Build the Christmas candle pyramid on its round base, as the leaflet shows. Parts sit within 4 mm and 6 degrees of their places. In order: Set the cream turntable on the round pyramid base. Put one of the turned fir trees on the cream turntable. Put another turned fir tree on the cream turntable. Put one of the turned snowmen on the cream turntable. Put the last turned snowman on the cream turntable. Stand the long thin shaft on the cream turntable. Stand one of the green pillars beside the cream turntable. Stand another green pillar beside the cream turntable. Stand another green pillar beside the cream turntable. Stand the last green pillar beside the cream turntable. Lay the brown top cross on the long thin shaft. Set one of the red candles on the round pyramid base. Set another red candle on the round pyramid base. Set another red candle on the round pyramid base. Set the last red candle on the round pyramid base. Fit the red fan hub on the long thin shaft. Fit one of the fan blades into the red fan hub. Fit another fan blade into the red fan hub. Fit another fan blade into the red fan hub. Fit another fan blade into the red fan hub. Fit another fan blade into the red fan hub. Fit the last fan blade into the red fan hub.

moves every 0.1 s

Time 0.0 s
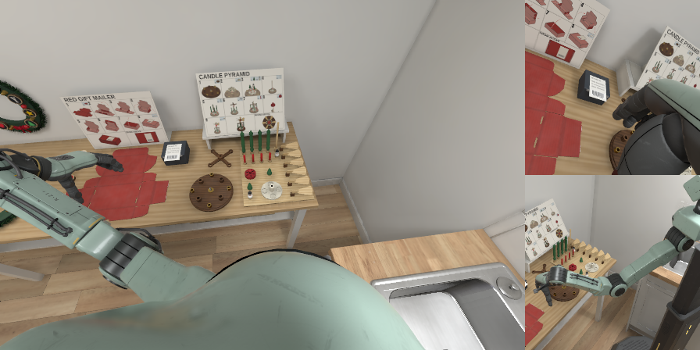C553 R367635347500600500531500595115t519487648i527625649m505626650r484626645e429619283

hold
Rm500498500
Ri497500500m500477498r500488501
Ri495500500m501448482r500451492
Ri493500499m502435455r502430465
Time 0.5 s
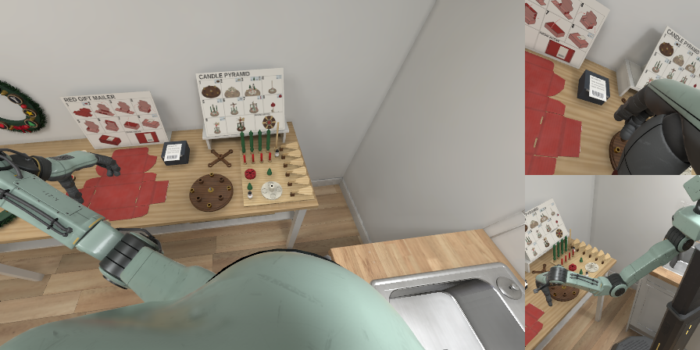C553 R367635347500600500531500595099t519487648i524624649m506586640r483593643e429619283

Rm502453449r503440438
Rm502479464r504471444
hold
Rm501498492r500500491
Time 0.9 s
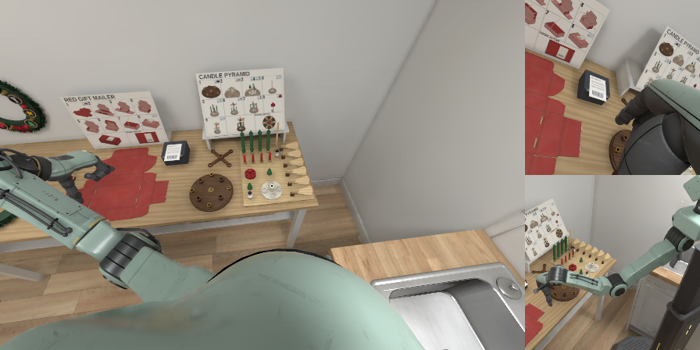C553 R367635347500600500531500595081t520487647i520621650m508552595r487548581e429619283

Rm500500494r500500498
R500497500
R500490500e500491500
R500482500e500482500
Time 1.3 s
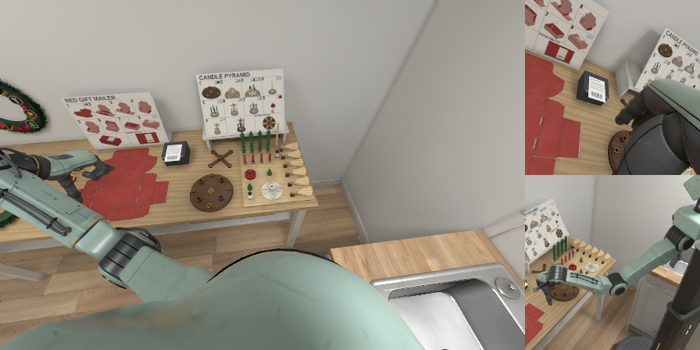C553 R367634347500600500531500595081t520487647i520621650m508553590r487548580e429620283

R500476500e500477500
R501474499e499477501
R501477500e499479500
R500480500e500480500
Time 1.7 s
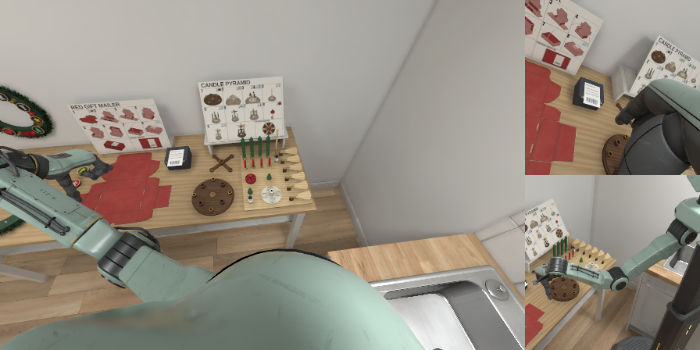C553 R367633347500600500531500595081t520487647i520621650m508553590r487548580e429619284

R500484500e501481500
R500490500e502486499
hold
hold
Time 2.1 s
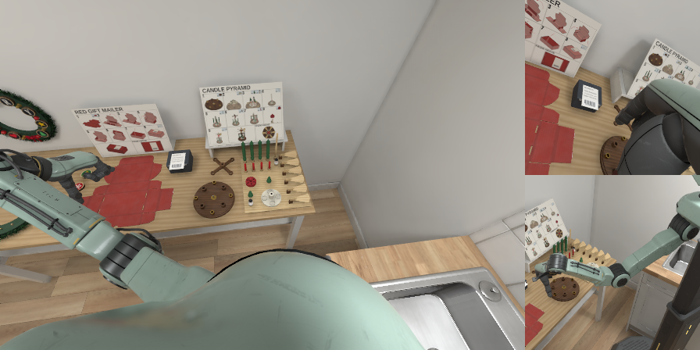C553 R367635347500600500531500595081t520487647i520621650m508553590r487548580e429619283

hold
hold
hold
B500500503
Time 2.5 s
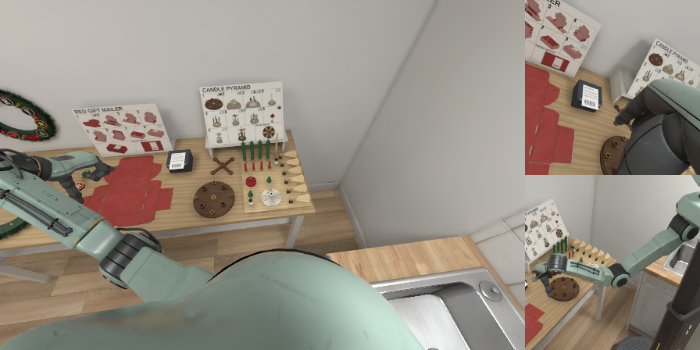C553 R367635347500600500531500595081t520487647i520621650m508553590r487548580e429619283

B501500511
B501500523
R499500499 B502500535
B503500545
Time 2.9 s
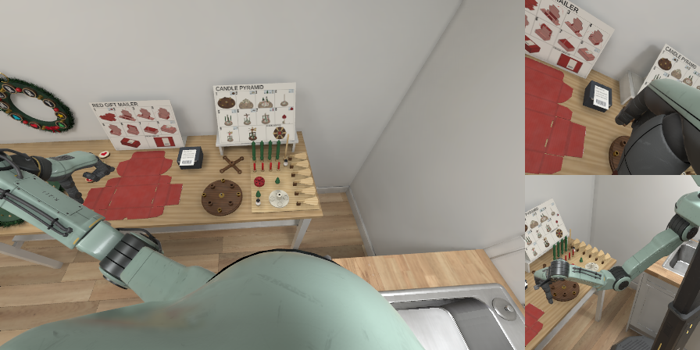C553 R367635347500600500531500595081t520487647i520621650m508553590r487548580e430619284

R499499498 B503500552
B503500557
B504500559
B504500560
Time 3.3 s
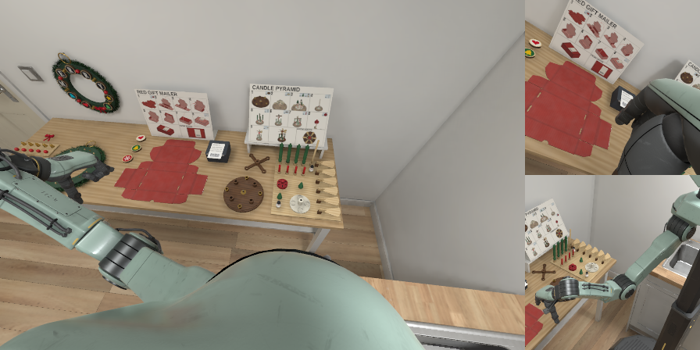C553 R367635347500600500531500595081t520487647i520621650m508553590r487548580e430619285

R500500500 B503500558
B503500552
B503500545
B502500536
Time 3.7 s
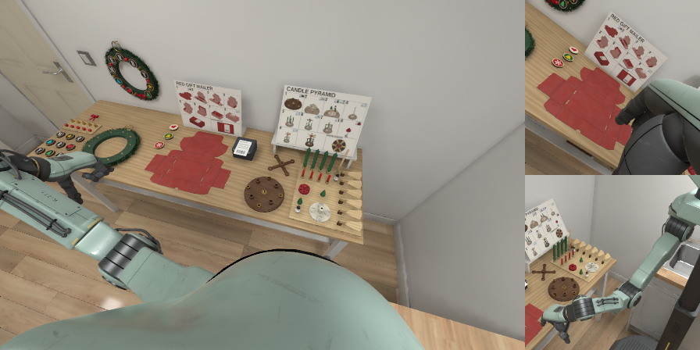C553 R367635347500600500531500595081t520487647i520621650m508553590r487548580e430619284

R502500501 B501500525
B501500513
R502499502 B504500504
B514500500
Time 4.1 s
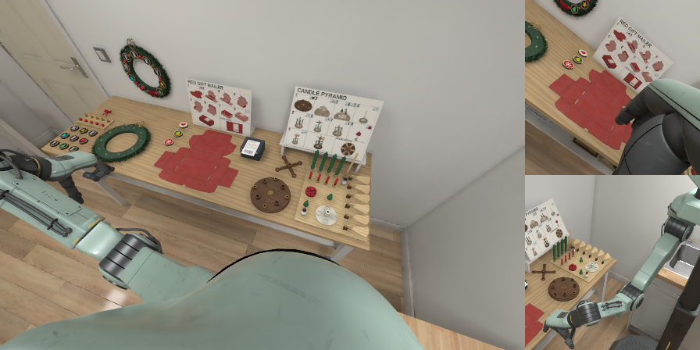C552 R367635348500600500531500595081t520487647i520621650m508553590r487548580e429619284

R501500502 B528500499
B540500500
B546500501
B546500501
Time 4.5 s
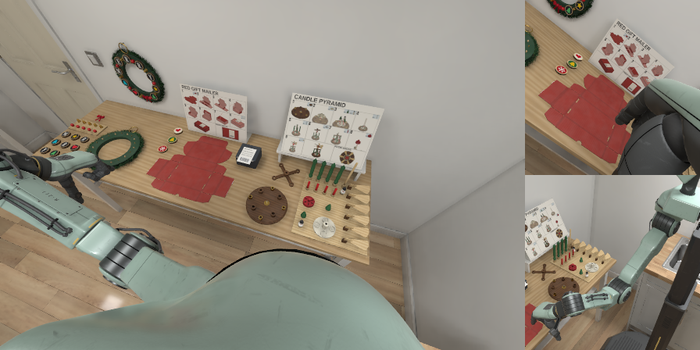C553 R367635347500600500531500595081t520487647i520621650m508553590r487548580e428619280

B539500501
B527500500
B513500500
hold
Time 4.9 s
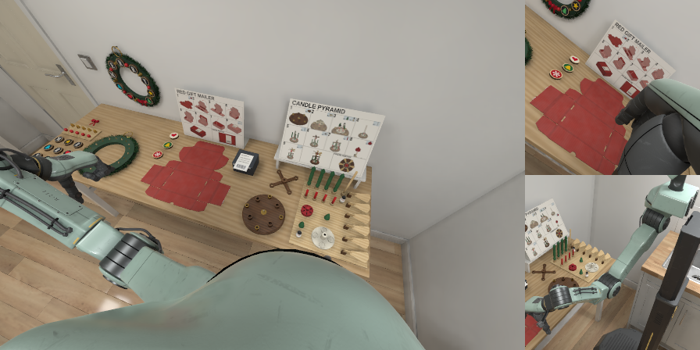C553 R367635347500600499531501595081t520487647i520621650m508553590r487548580e429619283

hold
hold
hold
hold
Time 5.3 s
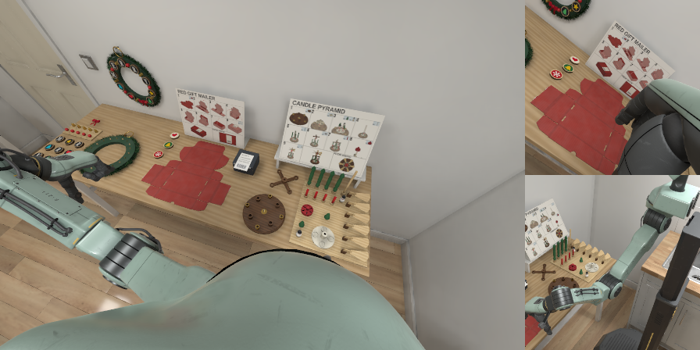C553 R367635347500600500531500595081t520487647i520621650m508553590r487548580e429619283

hold
hold
hold
hold
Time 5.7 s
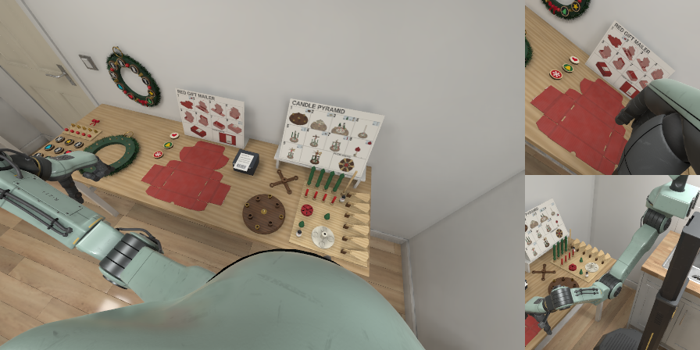C553 R367635347500600500531500595081t520487647i520621650m508553590r487548580e429619284

R513504508t500501500i499500500
R526508516t500504501i500496500
R537514518t500507501i500493500
R544518516t500510501i500491500
